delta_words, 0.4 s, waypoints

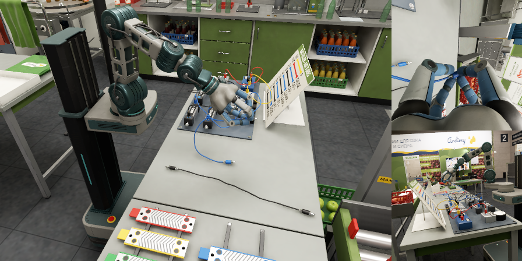R 178 519 791, 76 64 -13, 32 -54 -78, 14, tips 0 -20 154, 15 0 153, 0 13 152, -16 0 154. Base. Camera 1584, 0 59 81, 100 1 0

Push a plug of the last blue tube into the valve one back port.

R left 41 up 85 near 7 tipnear 1 tipright 3 close 14t500510496i489498494m499492496r517498490 B500500500
